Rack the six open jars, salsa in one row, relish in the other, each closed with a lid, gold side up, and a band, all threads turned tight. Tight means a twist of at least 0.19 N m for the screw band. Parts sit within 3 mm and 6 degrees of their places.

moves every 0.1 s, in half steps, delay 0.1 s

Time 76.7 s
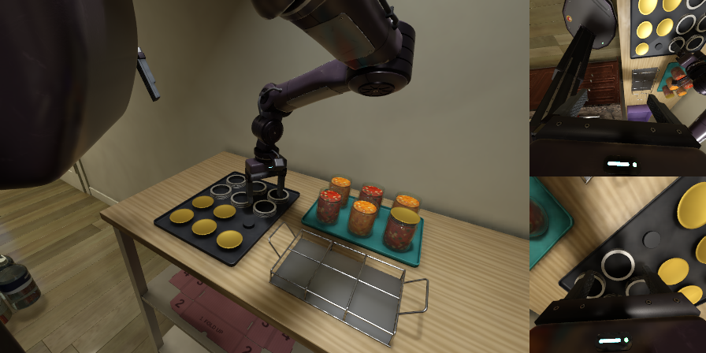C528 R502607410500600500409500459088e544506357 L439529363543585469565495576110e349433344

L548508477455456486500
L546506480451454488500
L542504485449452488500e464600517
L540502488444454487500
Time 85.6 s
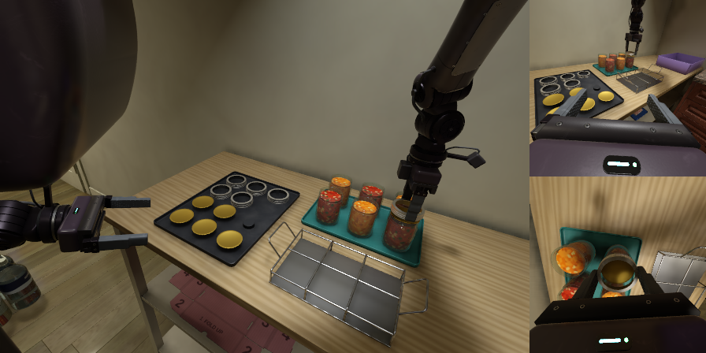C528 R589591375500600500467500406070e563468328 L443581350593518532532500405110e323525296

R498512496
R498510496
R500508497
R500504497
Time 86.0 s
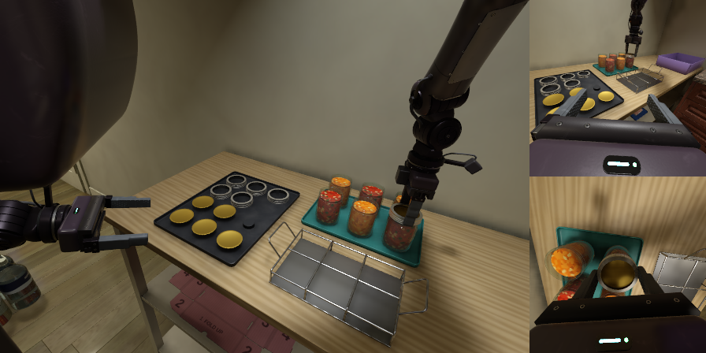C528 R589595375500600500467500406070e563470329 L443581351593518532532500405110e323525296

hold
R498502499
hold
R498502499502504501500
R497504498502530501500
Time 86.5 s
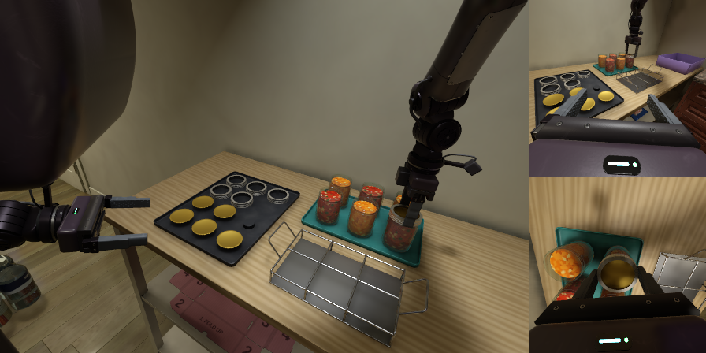C528 R589595375500600500467500406070e563471329 L443581350593518532532500405110e323525296

R497508498500558500500
R497508498500582500500
R497508498500598500500
R497508498500602500500
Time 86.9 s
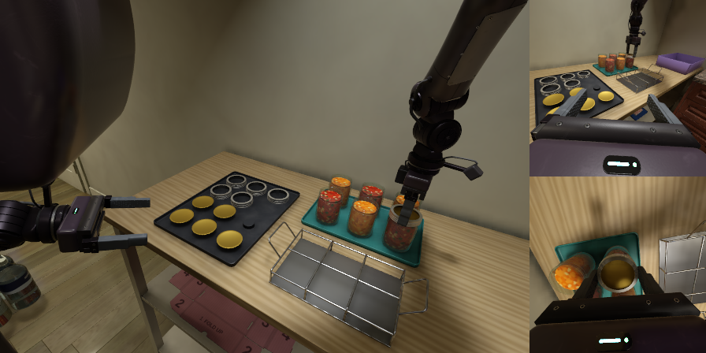C528 R589595375500600500433500426070e563471329 L443581350593518532532500405110e323525297

R497508498500604500500
R495508496500604500500
R495508496500604500500
R495508496500604500500
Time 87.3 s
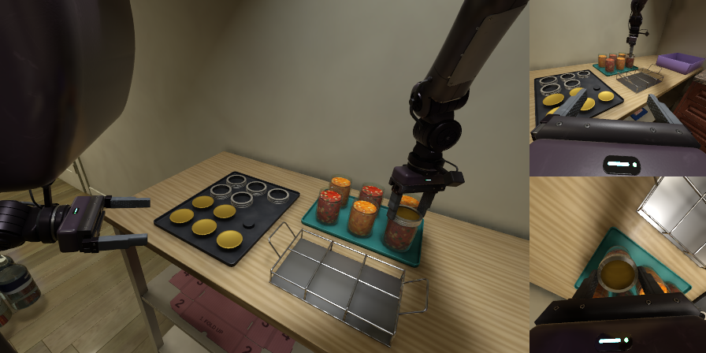C528 R589595375500600500400500495070e563471329 L443581350593518532532500405110e323525297

R495508496500604500500
R494508498500604500500
R494508498500604500500
R496508499500604500500
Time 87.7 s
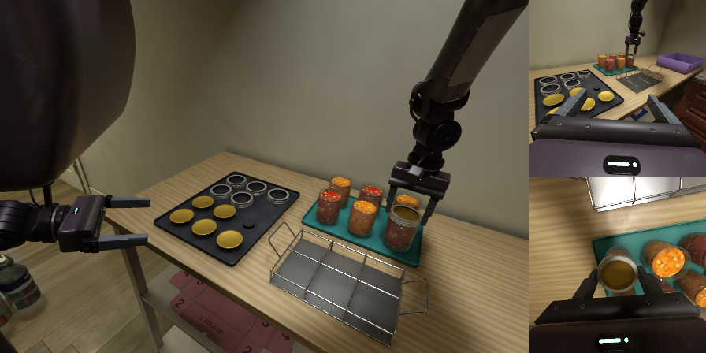C528 R589595375500600500426500568070e563472329 L443581350593518532532500405110e323525297

R496508499500602500500
R496508499500586500500
R496508499500566500500
R496508499500538500500
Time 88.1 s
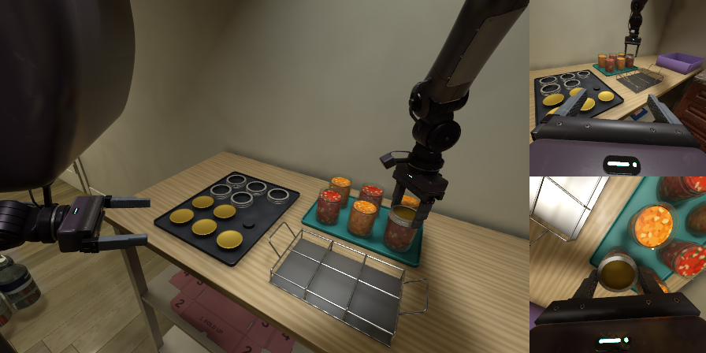C528 R589596375500600500490500600070e563472328 L443581350593518532532500405110e323525297

hold
hold
R494494498 L500498497500500500490
R494476498e503490482
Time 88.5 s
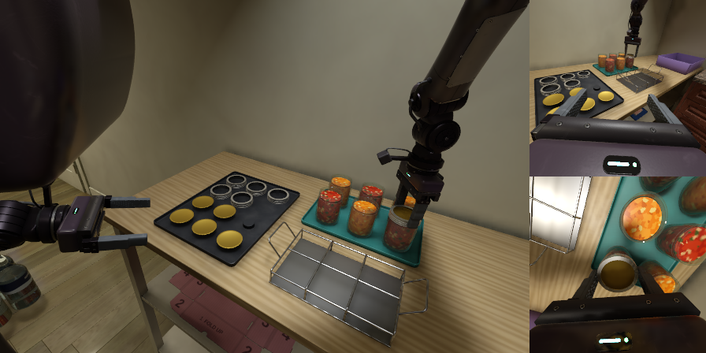C528 R589596375500600500507500600070e563472328 L443581350593518532532500405110e323525297

R498440499500492500500 L498500499
R500408497500482500500
R498394493500464500500
R495400496502446501500
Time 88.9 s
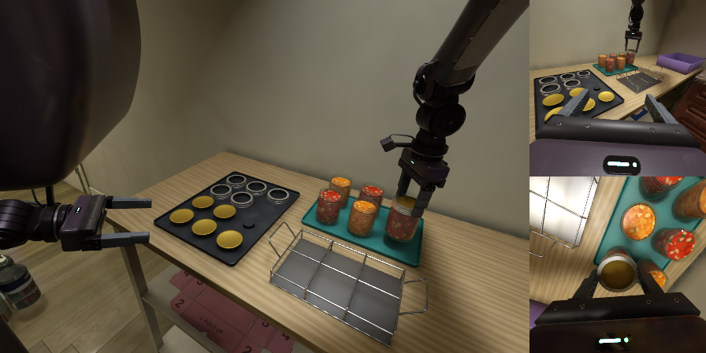C528 R589585376500600499500501600070e564466323 L444581351593518532532500405100e323525296

R491426498502436501500
R483456499500432500500
R466480499500430500500
R454492497500434500500
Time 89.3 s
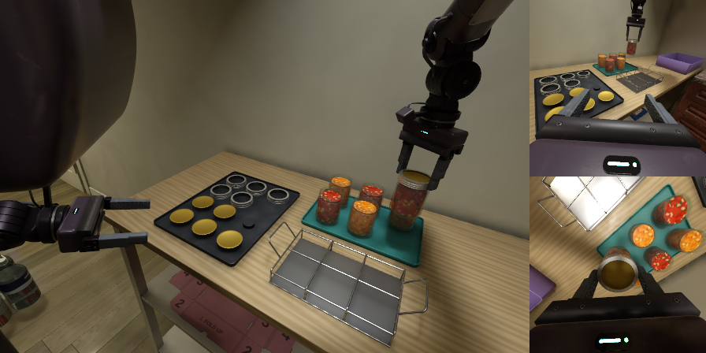C528 R587569375500600500455500589070e563458317 L443581350593518532532500405100e323525296

R465496496500458500500 L498498496e498498509
Le497492523
Le494488534
Le496488538
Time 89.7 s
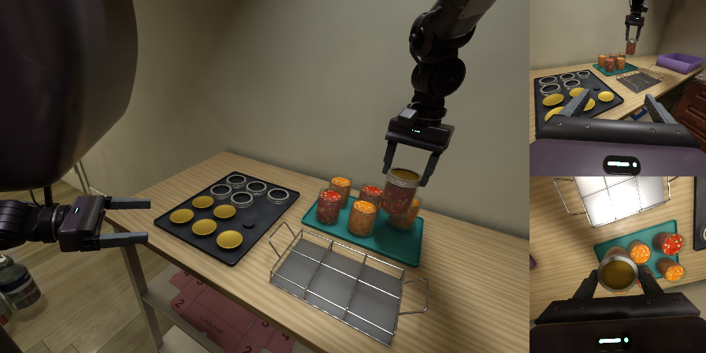C528 R580568375500600499429500570070e562455317 L443581350593518532532500405100e323524299

R498496499 Le499488537
R496494499501498498500 Le500488536
R475494496501476498500 L512500501
R451496495500446500500e498496496 L531500509e522516527
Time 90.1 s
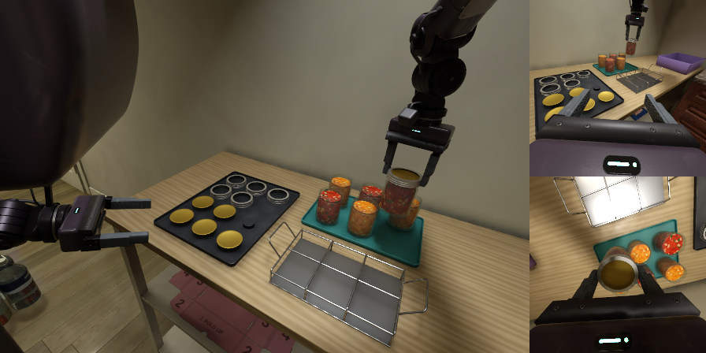C528 R580568375500600500428500570070e562455317 L443581351593518532532500405100e322521306

R437496497502432501500e498496499 L561500519e540532536
R434496497502430501500e499494502 L588500530e561546545
R435496495499430502500 L609502536e579552548
R437496497499428502500 L619502542e593550549
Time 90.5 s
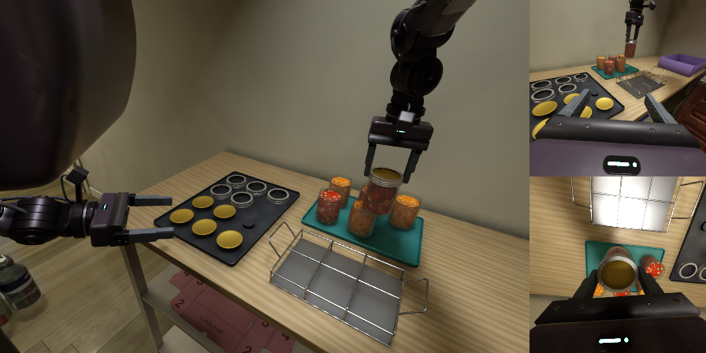C528 R568568375500600500404500530070e561453316 L457581355593517532532500405100e331528314

R437496497500428500500 L624500543e603544550
R435496495502430501500 L624500543e611536546
R435494495502430501500 L623502540e619528539
R435494495500430500500 L623502540e624520533
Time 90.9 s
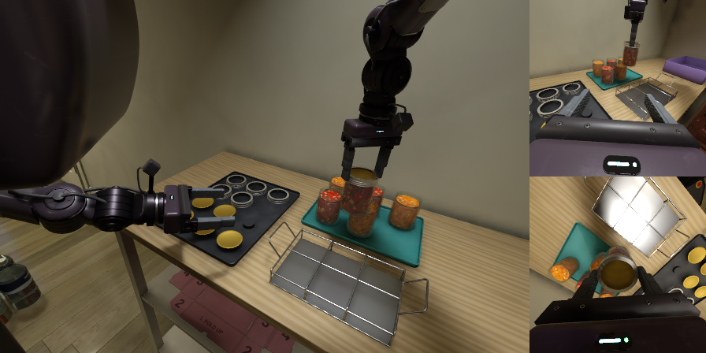C528 R554569375500600500403500475070e561452317 L485582365593517532532500405100e353538324

R435496495500430500500 L615500538e620510527
R435496495500428500500 L600500534e611500520
R434496497500428500500 L573500526e589494513
R432496496499430502500 L546500515e561488512
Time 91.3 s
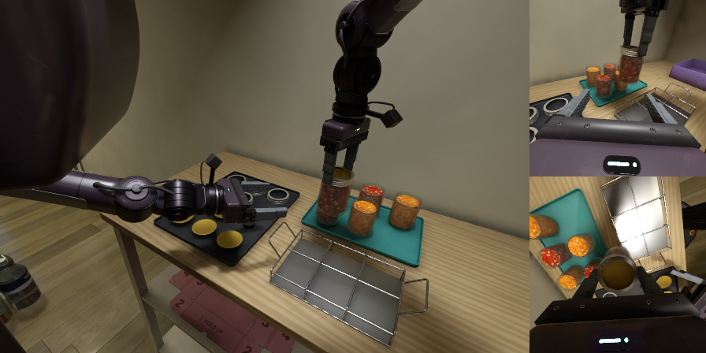C528 R540568375500600500431500428070e561453320 L511582374593517532532500405100e379540330

R432496496500430503500 L521500506e534490511
R434496497502430501500 Le515496507
R435496495500434500500
R438496495500438500500
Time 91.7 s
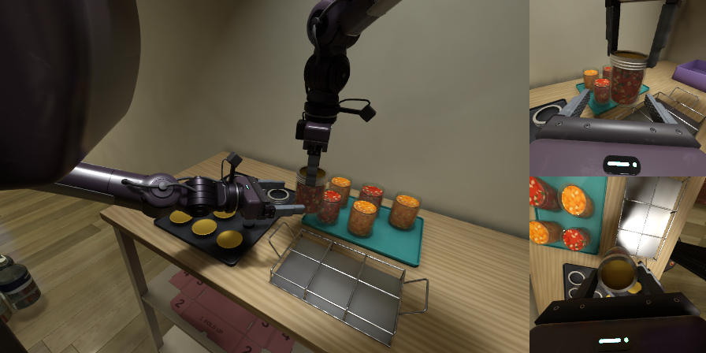C528 R526568375500600500479500402070e562458325 L518583376593518532532500405100e387538331

R450496496502454501500
R464496497500472500500
R481496498500486500500
hold
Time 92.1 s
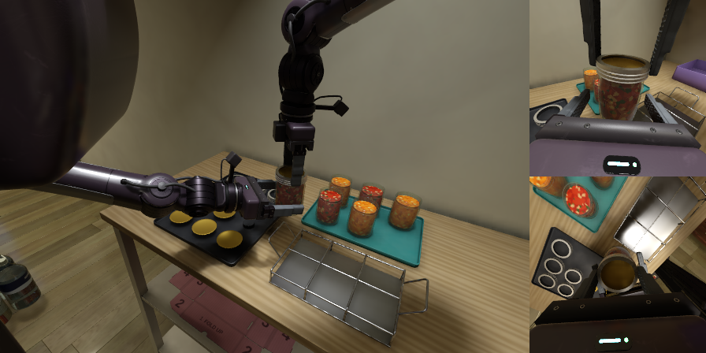C528 R515568375500600500515500401070e563466329 L518583376593518532532500405100e387538332

hold
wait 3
L497498498
hold
hold
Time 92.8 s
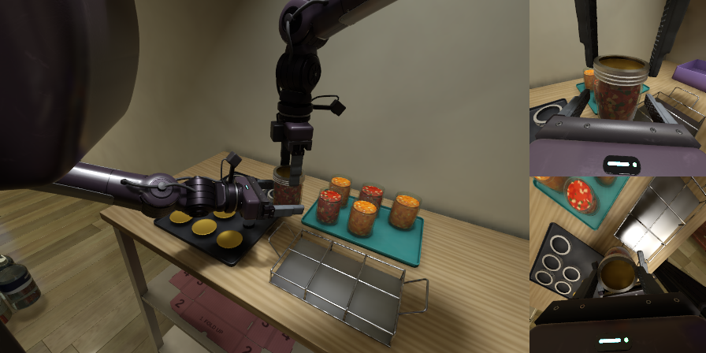C528 R515568375500600500517500401070e563467330 L518583376593518532532500405100e387539331

L497498498500500500460
L497498498500500500460
L498498499501500498460
hold
L498498496500500500461
hold
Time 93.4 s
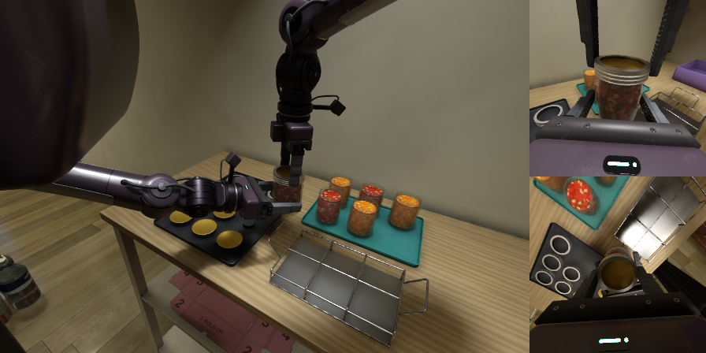C528 R515568375499600500517500401070e563467330 L518583376593517532532500405075e387539331

hold
hold
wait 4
R498496496501532498500
R498496496501566498500
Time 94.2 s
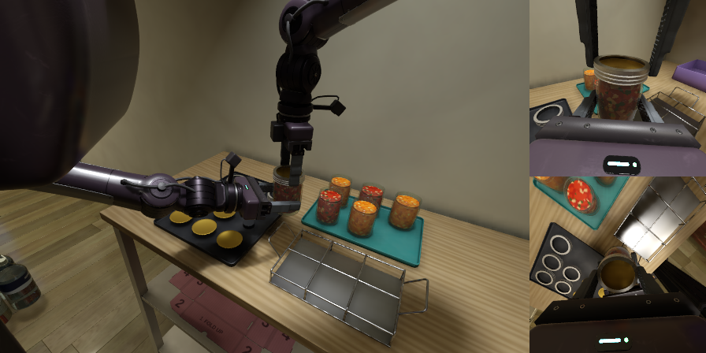C528 R515568375499600500513500401070e563467330 L517583376593517532532500405069e387539331

R498496496501588498500
R498496496500602500500
R498496496500606500500
R496496495501608498500
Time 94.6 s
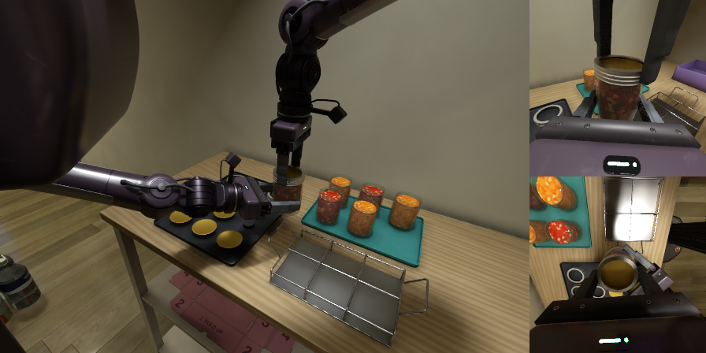C528 R514569375500600500446500416070e563467330 L517583376593517532532500405069e387539331

R496496495500610497500
R496496495500608500500
R497496498500608500500
R497496498500608500500
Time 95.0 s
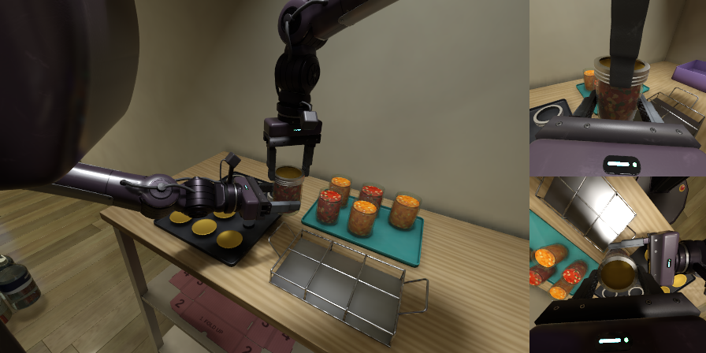C528 R514569375500600500401500483070e563467330 L517583376593517532532500405069e387539331

R495496496500610500500
R495496496500610500500
R495496496500608500500
R497496498500608500500
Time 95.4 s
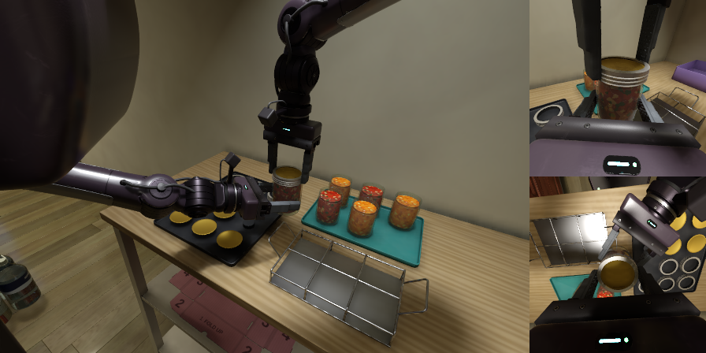C528 R514569375500600500422500562070e563467330 L517583376593517532532500405069e387539331

R497496498500608500500
R497496498500608500500
R497496498500610500500
R497496498500610500500
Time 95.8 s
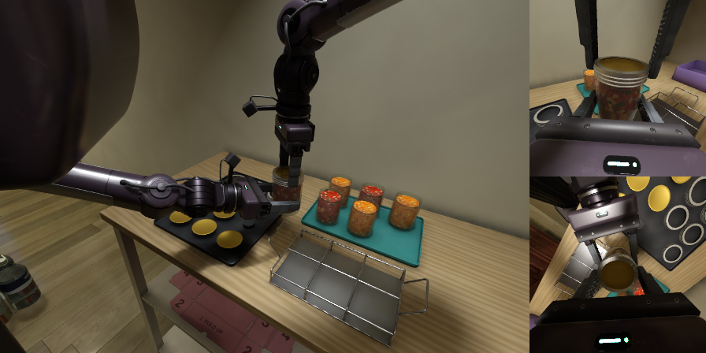C528 R514569375500600500493500600070e563468330 L517583376593517532532500405069e387539331

R497496498500608500500
R497496498500608500500
R498496499500610500500
R498496499500608500500
